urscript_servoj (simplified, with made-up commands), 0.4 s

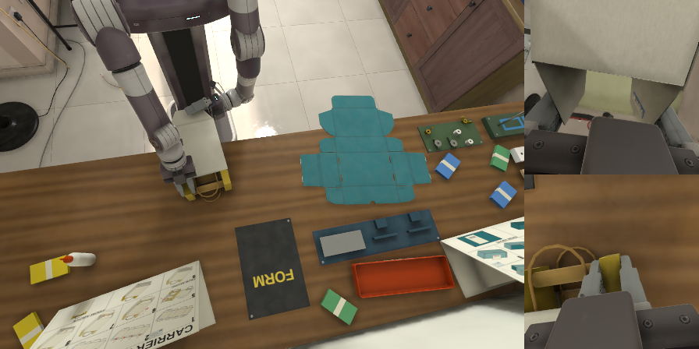R joints -14 55 47 41 -23 12 33, 612 -74 74, 43 2 -90, 4 -100 0, 24. L joints 4 82 56 54 -78 -91 77, 335 -11 48, 28 -96 -3, -1 -3 100, 94. Torso joints 826. Base. Camera 875 43 907, -29 16 -94, 26 96 8
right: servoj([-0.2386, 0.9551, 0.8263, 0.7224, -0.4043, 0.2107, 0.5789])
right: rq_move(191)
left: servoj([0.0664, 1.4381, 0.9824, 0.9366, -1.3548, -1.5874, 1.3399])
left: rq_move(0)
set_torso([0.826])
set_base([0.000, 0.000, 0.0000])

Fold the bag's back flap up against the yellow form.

right: servoj([-0.2383, 0.9575, 0.8215, 0.7248, -0.3974, 0.2124, 0.5751])
right: rq_move(255)
left: servoj([0.0529, 1.3642, 1.0332, 0.9347, -1.3424, -1.5816, 1.0943])
set_base([0.000, 0.000, 0.0001])
